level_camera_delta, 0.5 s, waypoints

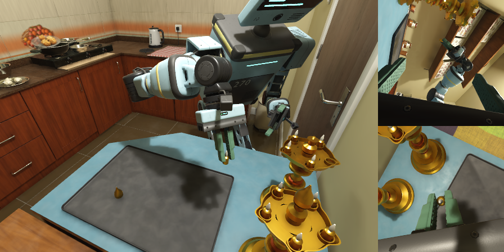R 89 332 358, 16 88 -45, -95 1 -31, 14. L 361 456 697, -56 -21 -80, 25 -96 8, 110. Base. Camera 578, -1 56 83, 100 1 0

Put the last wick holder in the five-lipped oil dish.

R694434490500500500486 L500500500 B500500500
